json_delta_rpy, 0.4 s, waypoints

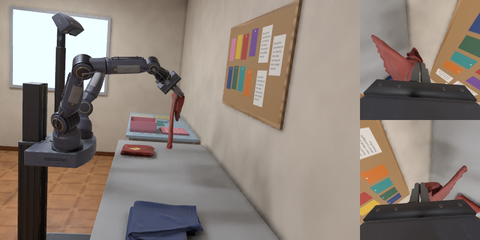R 628 -224 521, 70 42 -58, -64 0 -77, 4. L 628 227 520, 70 -42 -58, 64 0 77, 3. Base. Camera 462 -1765 642, 11 98 -16, 99 -10 10

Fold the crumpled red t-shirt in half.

{"right": {"position": {"x": 9.0, "y": -1.1, "z": -4.9}, "rotation": {"roll": 0.1, "pitch": 0.2, "yaw": -0.4}, "grip": 0.00}, "left": {"position": {"x": 9.0, "y": -1.3, "z": -4.5}, "rotation": {"roll": 0.4, "pitch": 0.3, "yaw": -0.6}, "grip": 0.00}, "base": {"forward": 78.8, "left": -8.1, "turn_left": 0.3}}
